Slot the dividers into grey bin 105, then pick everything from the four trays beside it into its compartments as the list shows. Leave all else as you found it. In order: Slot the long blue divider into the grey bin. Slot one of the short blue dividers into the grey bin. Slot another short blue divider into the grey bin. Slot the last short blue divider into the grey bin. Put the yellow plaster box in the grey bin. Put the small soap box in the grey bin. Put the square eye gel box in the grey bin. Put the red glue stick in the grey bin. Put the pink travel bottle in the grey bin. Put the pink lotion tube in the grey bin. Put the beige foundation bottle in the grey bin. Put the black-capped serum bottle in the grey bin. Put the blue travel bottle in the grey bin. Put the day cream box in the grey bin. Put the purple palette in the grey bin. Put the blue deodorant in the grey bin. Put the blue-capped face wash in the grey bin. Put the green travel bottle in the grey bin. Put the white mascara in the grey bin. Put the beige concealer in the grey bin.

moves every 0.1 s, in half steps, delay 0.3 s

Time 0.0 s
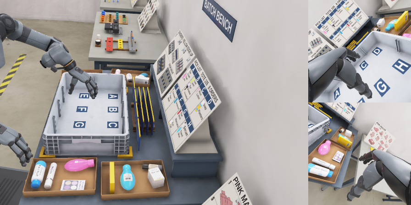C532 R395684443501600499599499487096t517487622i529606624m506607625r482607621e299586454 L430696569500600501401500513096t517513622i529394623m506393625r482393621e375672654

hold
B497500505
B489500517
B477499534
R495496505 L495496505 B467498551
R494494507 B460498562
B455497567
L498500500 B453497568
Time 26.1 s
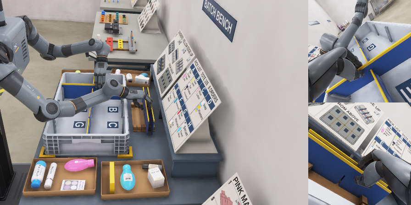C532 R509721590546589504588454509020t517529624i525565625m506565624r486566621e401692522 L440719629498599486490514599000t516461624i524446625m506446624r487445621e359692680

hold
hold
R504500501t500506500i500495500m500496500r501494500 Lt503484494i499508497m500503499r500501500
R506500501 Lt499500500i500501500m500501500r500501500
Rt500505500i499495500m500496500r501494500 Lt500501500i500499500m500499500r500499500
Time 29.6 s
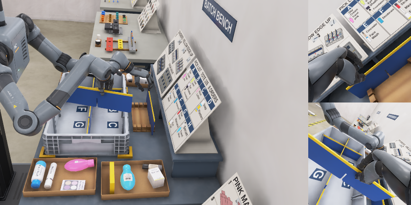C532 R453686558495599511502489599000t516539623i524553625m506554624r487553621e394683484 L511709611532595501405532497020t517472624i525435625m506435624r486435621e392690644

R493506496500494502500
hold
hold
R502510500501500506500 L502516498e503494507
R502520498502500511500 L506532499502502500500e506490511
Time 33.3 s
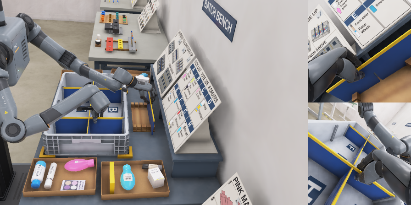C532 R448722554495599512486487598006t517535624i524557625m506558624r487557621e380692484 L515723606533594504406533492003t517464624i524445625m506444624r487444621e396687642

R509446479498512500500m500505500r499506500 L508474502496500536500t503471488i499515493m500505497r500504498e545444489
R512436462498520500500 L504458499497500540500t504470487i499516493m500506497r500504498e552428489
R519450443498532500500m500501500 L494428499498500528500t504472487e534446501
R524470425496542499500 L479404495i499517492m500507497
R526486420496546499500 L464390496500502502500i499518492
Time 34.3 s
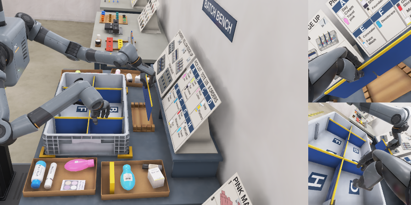C532 R456707531500600510530491595036t517520623i526573625m506573625r485573621e371688473 L507693605505600500400505496000t516461623i524447625m506446624r487446620e404674648

R528500420496544501500 L419496486496560501500
R530500420496544501500e484500497 L421500487496560501500
R530500419496546501500 L421500485496560499500
R530500420495546503500 L421498485496560499500
R528502420495544503500 L421498485496560501500
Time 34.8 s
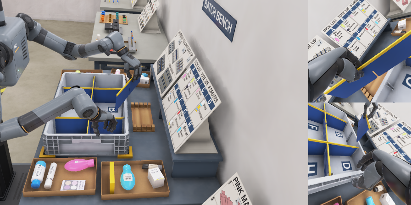C532 R464708509502600505566495575036t517520623i526573625m506573625r485573621e365687471 L485687601506600495411507545000t516461623i524447625m506446624r487446620e394681662

R530504420496544501500 L421498485495560503500
R530510419496546501500 L423498485495558503500
R530518420497544503500 L423498485498558502500
R527532430497540503500 L423502485497558503500
R523546443498532502500 L427504486497556503500
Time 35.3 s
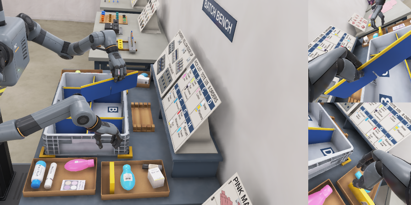C532 R472708487501600501591499541036t517520623i526573625m506573625r485573621e365686470 L464687596501599490448509585000t516461623i524447625m506446624r487446620e388683668

R514550466498520502500 L443512490497544503500
R505542485498510500500 L459518491498532502500
R500524498 L479514495498516502500
L492504498
L500500500500500502500
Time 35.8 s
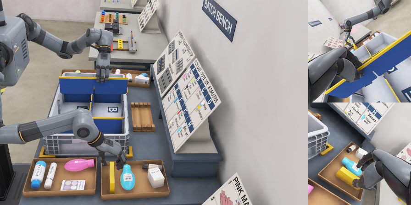C532 R477717472498600500599501514036t517520623i526573625m506573625r485573621e366687471 L447688593495599489489511599000t516461623i524447625m506446624r487446620e387683669

R500500500 L500500500
L500502500
L500508498497496503500
L502514498494492507500
L502510498495494505500
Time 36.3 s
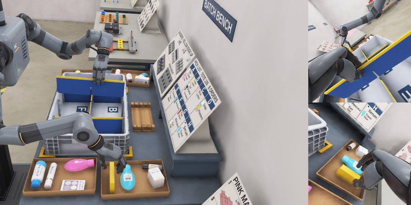C532 R477720472499600500599501512036t517520623i526573625m506573625r485573621e366688472 L444689592493599488496512599000t516461623i524447625m506446624r487446620e386684669

hold
hold
hold
R500516500 L500522500
R500530502 L502542500498498500500
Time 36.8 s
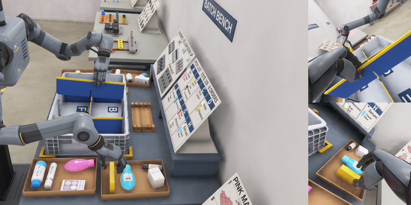C532 R477720472499600500599501513036t517520623i526573625m506573625r485573621e366688472 L445691592490598485492515599000t516461623i524447625m506446624r487446620e385685669

R500536502 L506534501
R500534500 L508512502500500498500
R500530500 L502508500502500492500
R500522500 L494514499502500490500t505473487i499518491
R500512500 L492524500500500490500
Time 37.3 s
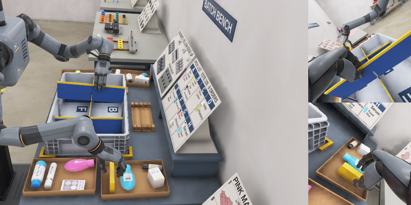C532 R477726472499600500599501513036t517520623i526573625m506573625r485573621e365689473 L446697592491598484491515598000t516461623i524447625m506446624r487446620e383687669

L494526501
L496518501500500498500
hold
hold
hold
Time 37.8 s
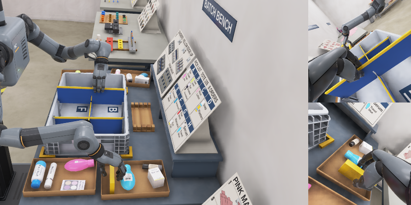C532 R477730472499600500599501513036t517520623i526573625m506573625r485573621e365691474 L445703592497599485493515599000t517461623i524447625m506446624r487446620e379689670

L496526499500500498500
L494554499501500496500
L496576499
L500582500e472524490
L500568500
L498546500
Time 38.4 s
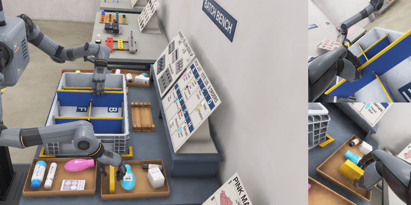C532 R477730472499600500599501513036t517520623i526573625m506573625r485573621e365691474 L444708592498599485493514599000t517461623i524447625m506446624r487446620e377691670

L500522500
hold
L500502500
hold
Rt500503500i500496500m500497500r500498500 Lt504479491i499514494m500505497r500502499
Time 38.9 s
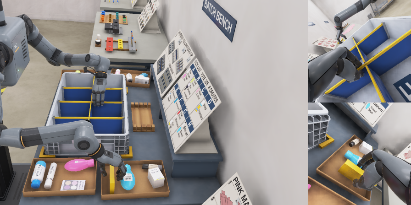C532 R477730472499600500599501513036t517520623i526573625m506573625r485573621e365691474 L444723592499599485493515599000t517461623i524447625m506446624r487446620e372695668

R502500500t500508500i499491500m500491500r501492500 Lt501493497i500505498m500502499r500501500
Rt500512500i499487500m500488500r501489500 Lt500501500i500499500m500499500r500499500
R502500500t500511500i499493500m500489500r501489500 Lt500501500r500498500
Rt500505500i499494499m500494499r500495500 Lt500501500i500498500m500498500r500498500
Rt501503499i500495499m500499499r501494500 Lt500502500i500498500m500497500r500497500
R500498500t502514495i499490497m500497498r500498499 Lt500505500i501493500m500494500r499494500
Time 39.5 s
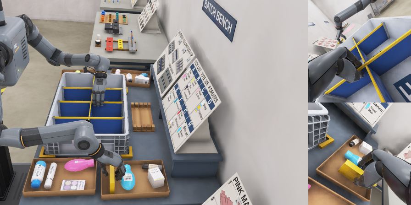C532 R477730472499600500599501513017t517530624i525563625m506563625r486564621e365691474 L444723592499599485493515599001t517463623i524445625m506446624r487446621e372695668

R498486500t503524491i499486495m500494497r500497499 Lt500510500i501488500m500489501r499489500
R498470500r500497499 L500494500t500514500i501485500m500485501r499490500
R498450500t502523491i499484494m500493497r500497499 L499472504t500517500i502483500m500484500r499488501
R500434502t502522492m500493498 L497446514500498500500t500518500i502483500m500483500r499486501
R498420508i499485494 L489428543500490500500i501488500m500487500r499488501
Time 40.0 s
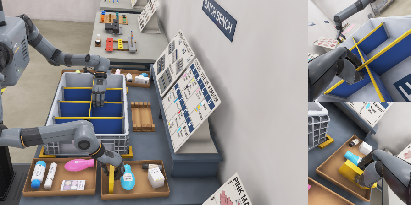C532 R477728472499600500599501513012t517532623i525561625m506561624r486560621e365690473 L444724592499599485493514599019t517471623i525435625m506436624r486436620e372695668

R495412515500498502500t502521493i499485495m500494498 L480428573500480500500r499489500
R489414532500496502500t502520493i499486495 L472454602500474500500
R485422548500494500500t502519494i499487496m500495498 L468482620500470500500
R480442565500494500500t502518494r500498499 L466498628500468500500e398496545
R475460576500492500500t502517495i499488496 L468502628502466500500e397494533
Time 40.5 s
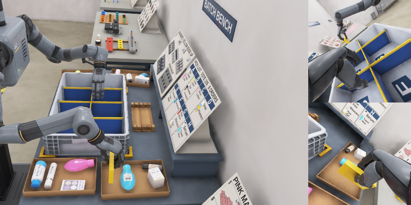C532 R477711473499600500599501513012t517532623i525560625m506560625r486560621e367686470 L442710600500599485486515598058t517490623i527416625m506416625r484419622e369692675

R473480584502492502500t501516495m500496498 L468502626502466502500e400488525
R473490586502490502500i499489496r500499500 L467502626502468502500e406484518
R472498590500490500500t501516495 L466504628502468500500e412488508
R470500590500490500500 L468502628502468500500
R471500588502490500500 L468502628502466502500
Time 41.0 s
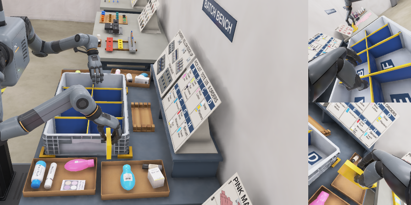C532 R471697493499600500598501520012t517531623i525560625m506560624r486560621e368686470 L433707636506599487455515588060t516491623i527416625m506415625r484416621e338689687

R473500588502490500500t502516495r500497499 L468504628502466502500
R473502588500492500500 L468514628502468500500
R473500588500492500500 L469528622502468500500
R473502584502490500500 L473556605502472502500
R478508575502492500500 L479582579502480502500
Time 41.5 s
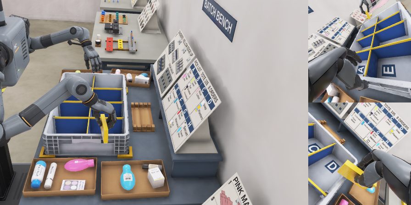C532 R464697515499600500596501528012t516531623i525560625m506560624r486560621e368689473 L425707667508599489433514573060t516491623i527416625m506415625r484416621e322687686

R484514554500494500500 L488582546502488500500
R491518533500496502500 L496568520502494500500
R495512515 L499538504
L498512500
L498500500
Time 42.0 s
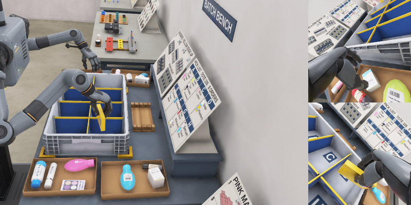C532 R457699536499600499594501535013t517531623i525560625m506560624r486560621e372692478 L419724691510599492419513557060t516492623i527416625m506415625r484416621e313689681

hold
R500504500 Lt500502500i500498500m500498500r500497500
R500528500500500498500 Lt500508500i501492500m500492500r499492500
R500556498 Lt500509500i501490500m500491500r499490500
R498582498 Lm500493500
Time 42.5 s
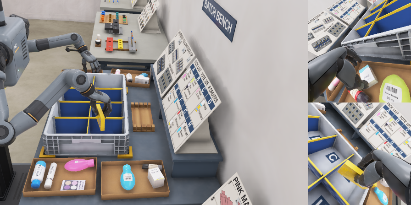C532 R457700537498600499594502535013t517531623i525560625m506560624r486560621e372692478 L418727692510599492418512556060t516492623i527416625m506415625r484415621e313689680

R500596500 L500504498
R500594500 L500520498
R500578500 L500536498500502500500
R500556500 L500544498
R498536500 L500544500
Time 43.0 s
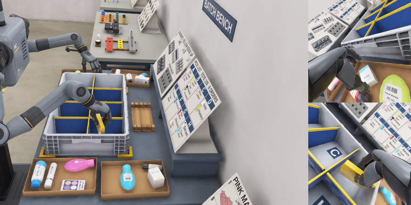C532 R457717537499600499594501535013t517531623i525560625m506560624r486560621e365695479 L418727691510599493418512557078t516500623i528405625m506405625r483405621e313689680

R498516500 L498536500
L498526500
Rt502517494m500496499 L500514500
hold
L500500500
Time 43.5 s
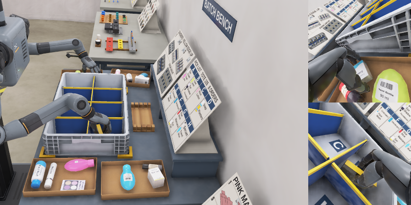C532 R457730537499600499593501535012t517531623i525560625m506560624r486560621e360697480 L418738691510599492419512557079t516501623i528405625m506405625r483405621e314691678

hold
Rt502514496i499491497m500497499 Lt500496500i500502500m500503500r500502500
R500500500t501505499i500497499m500499500r500499500 Lt500490500i499508500m500508500r501507500
R500498500t500499500i500501500m500501500r500501500 Lt500487500i499511500m500512500r501511500
R500496500t500499500i500501500r500502500 Lt500489500i499511500m500512500r501511500
R502494500t500499500i500502500m500502500r500502500 Lt500501500i500499500m500501500r500505500
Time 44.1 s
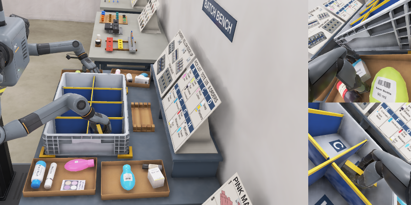C532 R457730537499600499593501535013t517531623i525560625m506560625r486560621e360697480 L418740691510599492419512557078t516500623i528406625m506406625r483405621e314692678

R502486500t500498500i500502500m500503500r500503500 Lt501489500i500504500m500501500r500503500
R500474500t500495500i501507500m500506500r499507500 L500496500t502476498i499510500m500504499
R498454500t500489500i501512500m500511500r499509500 L500478500t502467495i499516499m500508499r500503499
R500436500t500485500i501515499m500513500r499515500 L500452500t502469495i499516499r500504499
R503424497t500483500i502516499m500514500r499513500 L500422498t502469494i499518498m500511498
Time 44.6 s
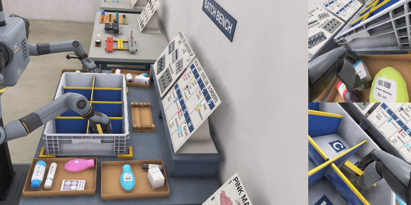C532 R457728537499600499594501535019t517528623i525563625m506564625r486563621e361697480 L418740691510599493419512557061t517491624i527414625m506414625r484416621e314692678

R508420492i501512500m500513500r499512500 L502398490
R525428479498500498500t500494500r499509500 L508390471
R541446464499498496500 L518396447500502500500t503469494
R553472452497498495500 L528422418500504500500
R559496445497500495500 L535450397500504500500t503471495i499516499m500510499e531506507
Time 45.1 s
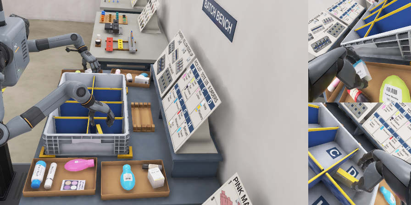C532 R458710536500600499594501535060t517508624i527585625m506584625r484583621e368693478 L419721690510599493419512557058t516490624i527415625m506414625r484416621e313688682

R562510442497500493500 L537474385498506500500
R561516444497500493500 L538488383498506500500t503472496i499515499m500509499
R561514444498500491500 L538496381t503473496
R561516444497500493500 L540496382500504498500
R561516444497500493500 L540496380498506498500e569522493
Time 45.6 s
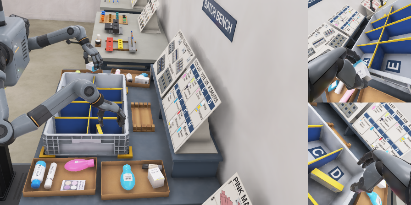C532 R471705524504600497593498536063t516507624i527586625m506586625r484587621e373689476 L426706668510599492421512560058t516490624i527415625m506414625r484416621e319688685

R561516444497500493500 L538496379498506500500e577524484
R561516444496500491500 L538498379498506500500e583524477
R561516446496500491500 L538496381500506498500e586522472
R559516445497500493500 L538496379e588522462
R561514444497500493500 L538496379498504500500e590520452
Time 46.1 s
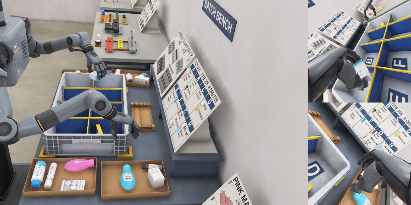C532 R488710509509599495593493537063t516507624i527586625m506586625r484587621e379686476 L436705636509599492423512563059t516490624i527415625m506414625r484416621e336692684

R561516444497500493500 L538498379498506500500e588516445
R561518446498500491500 L538498379498506498500e585512439
R559520445498500491500 L538496381500506498500e582506432
R557524447497500493500 L538496381500506500500
R551528454497500493500 L538496379498506500500
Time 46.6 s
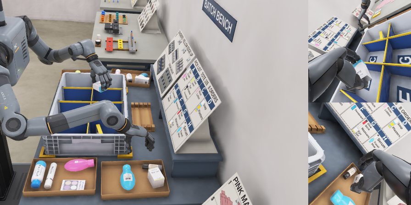C532 R507714492516598492592488537063t516507624i527586625m506586625r484587621e390681479 L448705601509599492427512567059t516490624i527415625m506414625r484416621e365698670

R543532462497500495500 L540498380
R530530476497500495500 L540498380498504498500
R515526487 L538498379498506498500
R505518495 L534504381498506500500e570452442
L532514390498504500500e575432465
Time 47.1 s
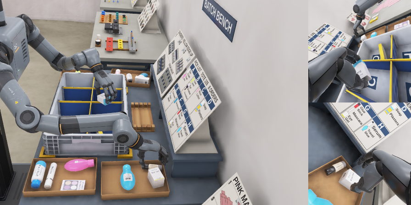C532 R519721480520598491591485538063t516507624i527586625m506586625r484587621e400676484 L457704572508599491429512570059t516490624i527415625m506414625r484416621e382696653

L526530426e553444483
L517538461498502500500e526470491
L507528485e509490498
Le502498502
hold
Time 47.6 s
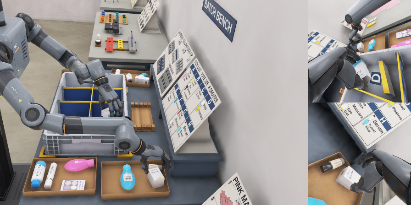C532 R522725478522597490591484538063t516507624i527586625m506586625r484587621e402675486 L466708543508599491432512572059t516490624i527415625m506414625r484416621e400682639

hold
hold
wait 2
L502500502
hold
hold
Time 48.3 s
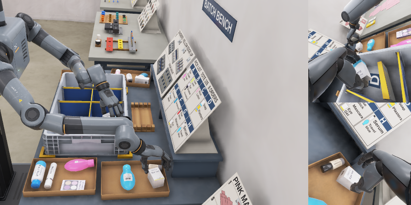C532 R522724478522597490591484538063t516507624i527586625m506586625r484587621e402675486 L467710542508599490433513573059t516490624i527415625m506414625r484416621e400682639

hold
R500518502 L498526500
R500534502500502500500 L498556500
R500542502 L500582500
R500540500 L500594500
R500532500 L498592500
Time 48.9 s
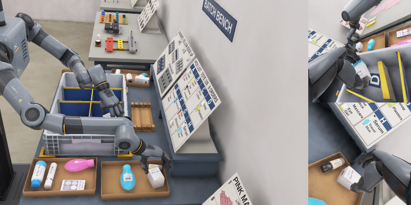C532 R521727478521597490591484538063t516507624i527586625m506586625r484587621e403676487 L467714542508599490433513573059t516490624i527415625m506414625r484416621e399684639

R500522500 L498578502
R500512502 L500554502
L500534500
L500516500
hold
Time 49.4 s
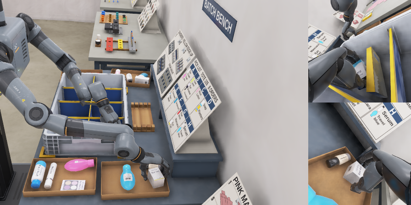C532 R522735478521597490591484537063t516507624i527586625m506586625r484587621e404677490 L467735542508599491433512573059t516490624i527415625m506414625r484416621e394689637

hold
Rt500507500i500496500m500494500r500495500 Lt501486499i500508500m500505500r500502500
Rt500513500i499490500m500489500r501489500 L500498500t500501500i500501500m500501500r500501500
Rt500513500i499489500m500488500r501488500 L500496500i500499500m500499500r500499500
Rt500510500i499489500m500494500r501489500 L500492500t500501500i500498500m500498500r500498500
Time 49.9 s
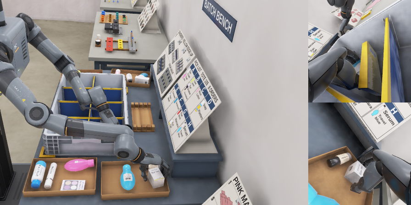C532 R521736478522597490591484537060t517508624i527585625m506585625r484586621e404677490 L467740542508599490433513573059t516490624i527415625m506414625r484416621e393690636

Rt500499500i500498500m500499500r500499500 L500472500t500501500i500497500m500497500r500497500
R500498500t501511498i500495498m500497498r500498499 L500448500t500502500i500497500m500497500r500497500
R500484500t502523495i499489497m500494498r500496499 L500416500t500509500i501492500m500492500r499492500
R500464500t503531492i499484497m500492498 L497392503t500507500i501494500m500495500e526468520
R500440500500500500500i499485497 L491386525502504500500i500498500
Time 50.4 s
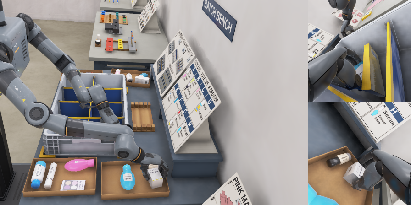C532 R521736478521597490591484537044t516515624i526576625m506576625r485576621e404677490 L467734542509599490433513573066t516493624i527411625m506411625r484414621e394689637

R498422502t502530492i499482496m500490498 L484400554502506500500t501501500
R492408508 L475434587502510502500
R482404517500502500500 L468468610502514502500
R469412530500506498500t502528493i499484497m500491498 L466490619502516502500
R454426543502508498500t502527493i499485497 L465498621503514503500t500499500
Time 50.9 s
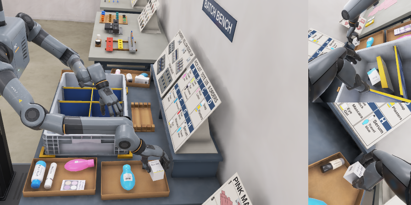C532 R521722478521597490591484537041t517518623i526575625m506575625r485576621e402675486 L465710549509599490435513575078t517500624i528407625m506406625r483407621e399683645

R439450554502510498500t502526494i499486497m500492498 L465500621503514505500
R432468561501510496500t502525494 L465502623503516505500
R426486568501510496500t502524494i499487497 L465502623503516503500
R425496570502512498500t502524495 L465502623503514503500
R425502572502512498500i499487498m500493498 L465502621503514505500
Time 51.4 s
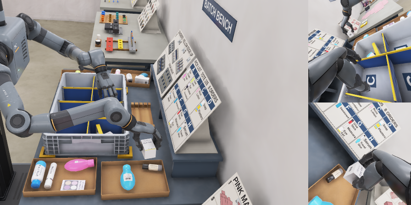C532 R510703489523597489593482531041t516517624i526575625m506575625r485575621e392678478 L456707581506599491445511583077t517500624i528407625m506406625r483407621e388681671

R425502570500512498500 L465502621503516505500
R424504569500512498500 L465500623503516503500
R424502569501512496500 L465500623503514503500
R425502572501512496500 L465502623503514503500
R425502570500512498500 L465502623503514503500
